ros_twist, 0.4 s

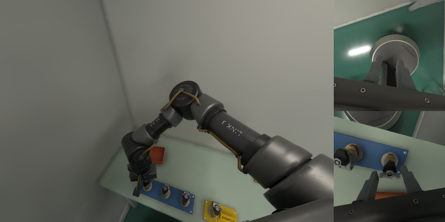R 372 35 93, 0 0 -100, 7 100 0, 47. L 190 260 18, 0 0 -100, 50 -87 0, 30. Base. Camera 132 -18 750, 73 -15 -67, -21 -98 0

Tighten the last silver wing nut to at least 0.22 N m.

right_twist: {linear: {x: 0.001, y: -0.001, z: -0.002}, angular: {x: 0.00, y: 0.01, z: -1.12}}
right_gripper: {position: 0.000}
left_twist: {linear: {x: 0.000, y: 0.000, z: 0.000}, angular: {x: 0.00, y: 0.00, z: 0.00}}
left_gripper: {position: 0.030}
cmd_vel: {linear: {x: 0.000, y: 0.000}, angular: {z: 0.000}}
